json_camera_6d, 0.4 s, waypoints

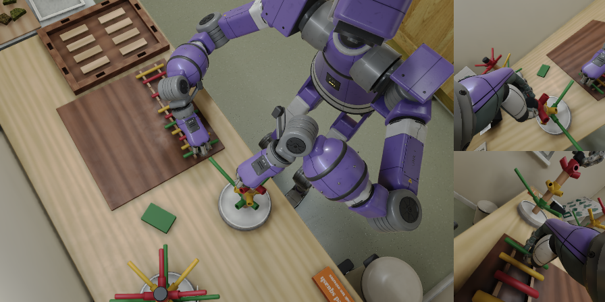R -82 -11 1348, 0 50 86, 54 73 -43, 6, tips 15 37 124, 23 58 125, 6 57 125, -10 40 62. L 65 63 1074, 6 30 95, 88 -47 9, 23, tips 16 -24 124, 24 -61 124, 7 -63 125, -10 -43 55. Base. Camera 1266, 6 -40 -92
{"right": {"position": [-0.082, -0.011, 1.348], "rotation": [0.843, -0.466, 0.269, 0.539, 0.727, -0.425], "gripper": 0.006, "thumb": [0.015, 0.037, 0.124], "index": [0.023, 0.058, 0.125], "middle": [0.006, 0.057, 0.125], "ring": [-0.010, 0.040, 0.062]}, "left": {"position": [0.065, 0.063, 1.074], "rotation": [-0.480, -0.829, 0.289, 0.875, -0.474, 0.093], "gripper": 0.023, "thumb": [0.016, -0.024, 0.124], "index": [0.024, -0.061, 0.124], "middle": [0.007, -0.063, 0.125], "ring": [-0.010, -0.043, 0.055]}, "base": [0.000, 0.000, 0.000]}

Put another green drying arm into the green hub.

{"right": {"position": [-0.114, 0.021, 1.295], "rotation": [0.851, -0.415, 0.323, 0.526, 0.659, -0.538], "gripper": 0.000, "thumb": [0.019, 0.062, 0.112], "index": [0.021, 0.046, 0.120], "middle": [0.005, 0.044, 0.118], "ring": [-0.010, 0.041, 0.057]}, "left": {"position": [0.066, 0.065, 1.079], "rotation": [-0.481, -0.828, 0.289, 0.874, -0.479, 0.083], "gripper": 0.008, "thumb": [0.019, -0.054, 0.114], "index": [0.022, -0.052, 0.121], "middle": [0.006, -0.052, 0.121], "ring": [-0.010, -0.043, 0.055]}, "base": [0.000, 0.000, 0.000]}
